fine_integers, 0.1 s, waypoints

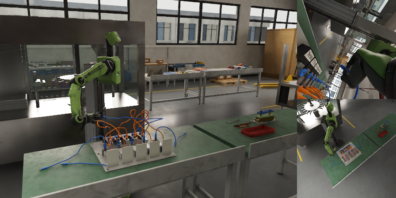R 181 -474 1038, 88 43 -22, -44 90 2, 0, tips 23 39 106, 18 57 109, 7 45 63, -10 43 56. Base. Camera 874 -2044 1629, -21 95 -24, 97 22 1
18102,-47399,103786,-3884,17612,3405,0,2258,3881,10602,1827,5729,10876,651,4530,6276,-1022,4310,5573,0,0,0

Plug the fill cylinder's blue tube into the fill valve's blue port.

24621,-45707,99746,-5591,17628,888,14,2269,6497,8463,2584,2816,8482,653,4538,6278,-1020,4313,5566,-58,0,-3
